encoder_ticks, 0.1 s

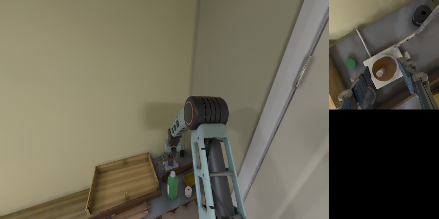R joints 7 35 7 104 -10 22 8, 610 -20 113, 33 -1 -95, -3 -100 0, 56. Torso joints 442. Base. Camera 12 121 740, 91 -14 -38, -15 -99 0
2130,2444,2125,3234,1931,2303,2145,56,442,0,0,2048

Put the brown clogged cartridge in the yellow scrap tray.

2129,2447,2123,3236,1930,2294,2146,56,442,0,0,2048
